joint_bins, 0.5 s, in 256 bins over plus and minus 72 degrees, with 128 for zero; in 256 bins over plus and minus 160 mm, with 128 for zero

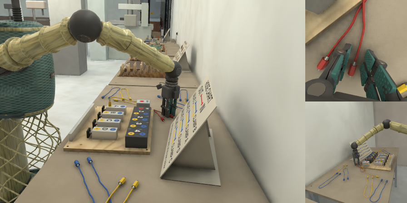R joints 115 27 46 84 -57 -63 -88, 851 -165 22, -4 5 -100, 80 60 -1, 30. Torso joints 583. Base. Camera 748 -1374 501, 1 94 -33, 100 -1 3

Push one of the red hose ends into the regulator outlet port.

128 128 128 128 128 128 128 17 128 128 128 128
